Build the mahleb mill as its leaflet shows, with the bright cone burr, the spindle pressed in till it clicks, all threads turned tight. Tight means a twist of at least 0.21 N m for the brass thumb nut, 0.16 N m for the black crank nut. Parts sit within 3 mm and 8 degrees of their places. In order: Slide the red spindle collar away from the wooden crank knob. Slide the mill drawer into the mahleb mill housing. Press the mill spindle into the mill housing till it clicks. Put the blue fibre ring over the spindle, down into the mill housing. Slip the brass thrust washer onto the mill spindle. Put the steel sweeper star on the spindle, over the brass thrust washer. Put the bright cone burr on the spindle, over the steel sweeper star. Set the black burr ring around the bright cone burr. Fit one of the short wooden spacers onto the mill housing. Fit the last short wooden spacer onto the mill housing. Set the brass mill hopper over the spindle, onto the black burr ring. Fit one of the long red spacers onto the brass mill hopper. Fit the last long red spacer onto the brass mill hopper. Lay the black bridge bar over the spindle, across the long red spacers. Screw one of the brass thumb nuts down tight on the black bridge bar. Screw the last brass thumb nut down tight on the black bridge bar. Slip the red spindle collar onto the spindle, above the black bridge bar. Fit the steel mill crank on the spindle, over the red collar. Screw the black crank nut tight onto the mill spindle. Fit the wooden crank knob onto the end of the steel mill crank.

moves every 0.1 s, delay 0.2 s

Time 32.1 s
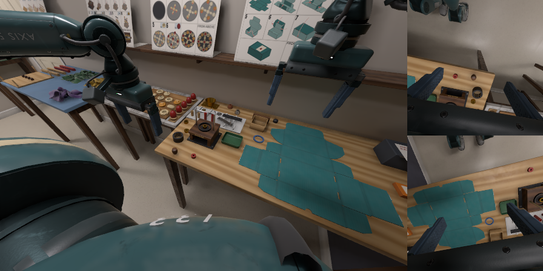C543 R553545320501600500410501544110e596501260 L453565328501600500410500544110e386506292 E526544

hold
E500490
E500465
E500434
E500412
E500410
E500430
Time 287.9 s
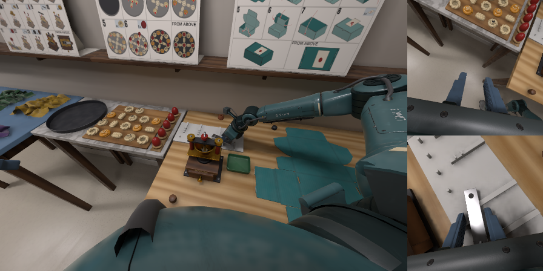C545 R519626369458587527553500585035e595539318 L389564291498586550600500504032e368537194 E480546

R500500500500500500465
hold
R499500500
hold
hold
hold
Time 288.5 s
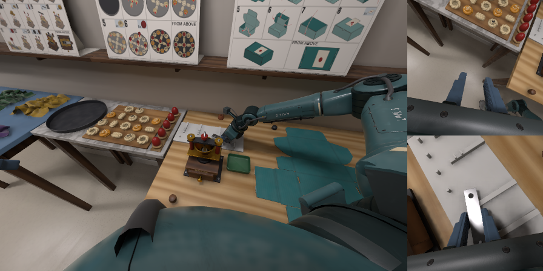C545 R519626369458587527553500585023e595539318 L389564291498586550600500504032e367537194 E480546

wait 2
R500488500
R499476499500499500500
R498462494500497501500
R497455487500495501500
R497451482500493500500
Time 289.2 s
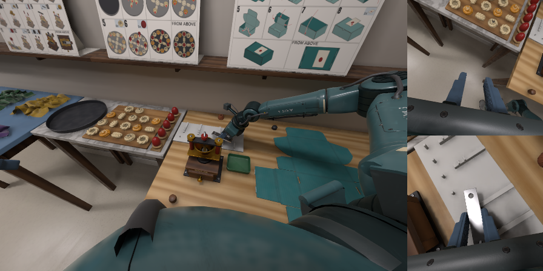C545 R519617367457586526552500586023e598536315 L389564291498586550600500504032e368537194 E480546

R495451477500492500500
R494453471499492500500e513487486
R493456466499493500500e512488486
R492459463500493500500e512491486
R492460462500492500500e511493487
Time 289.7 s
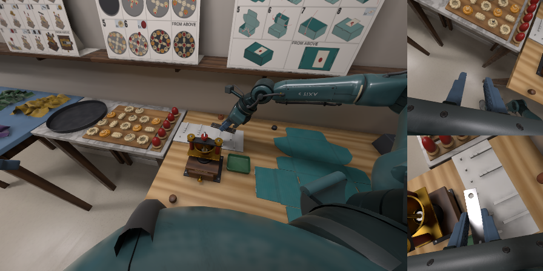C545 R516592354454586520540500592023e606530307 L389565291498586550600500504032e368537194 E480546

R493460462499492500500
R493462461499492500500
R492470459500492500500
R491481458500493500500
R493497465499494500500
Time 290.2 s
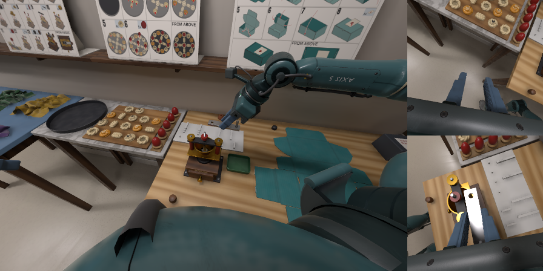C545 R513573333452587514527500596023e611527301 L389565291498586550600500504032e368537194 E480546

R495508475499495500500
R498508487
hold
hold
hold
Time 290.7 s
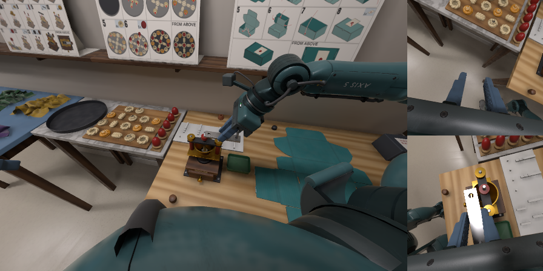C545 R511574322451587510520500598023e611527301 L389565291498586550600500504032e368537194 E480546

R497502508
R494504515
R492506518500500501500e491494509
R493505517
R496505511
R498508505
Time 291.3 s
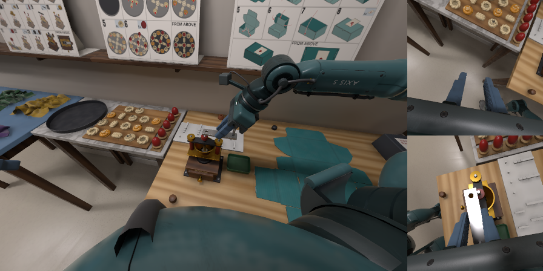C545 R508575328450586509520501598023e608525304 L389564291498586550600500504032e368537194 E480546

R500510501
R500510500
hold
hold
hold
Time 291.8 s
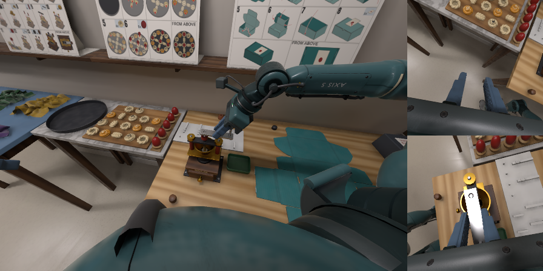C545 R507580330450586510520501598023e607526306 L389564291498586550600500504032e367537194 E480546

hold
R500504500
R500507500
hold
R500502500
hold
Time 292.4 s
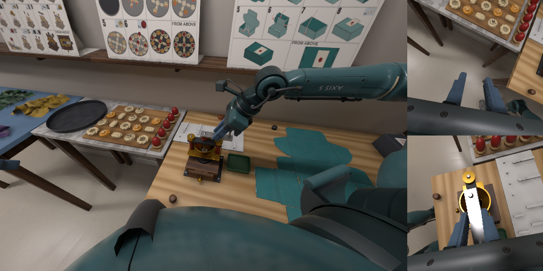C545 R507582330450586510520500598023e607527306 L389564291498586550600500504032e368537194 E480546

hold
R500500500500500500510
R500499500500500500509
R504491499
R508481500500500500507
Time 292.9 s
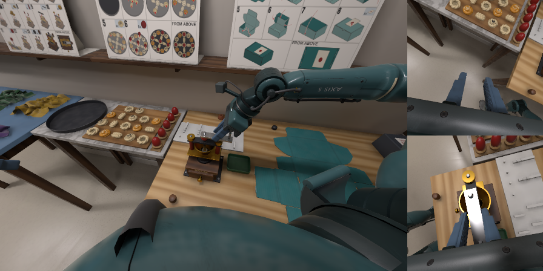C545 R507582330450586510520500598033e607527306 L389564291498586550600500504032e368537194 E480546

R514471506500502500500
R519465513500504500500
R527466519500505500500
R534474522500506500500
R541495519500507500500
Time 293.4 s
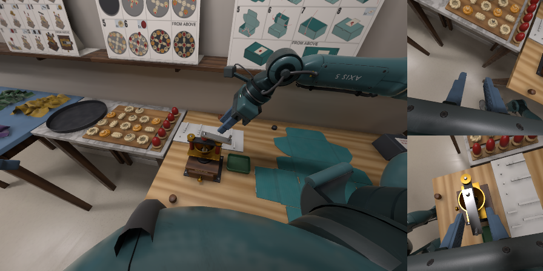C545 R514569333450586512524500597040e612527299 L389564291498586550600500504032e368537194 E480546

R545516513500507499500
R546529509500506499500
R545532508500506500500
R544533507500506500500
R544533507500506499500e510520468
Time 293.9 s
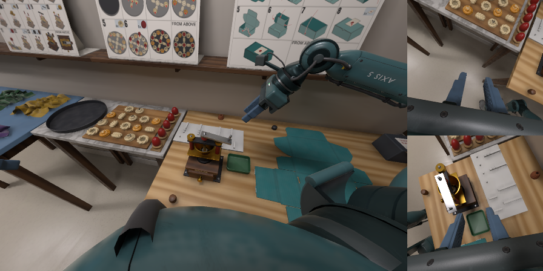C545 R537572341452586518535500594040e622538284 L389564291498586550600500504032e368537194 E480546

R544533507500506499500e507518472
R544533507500506499500e505516474
R544533507500506499500
R544532508500506499500
R544533508500506499500
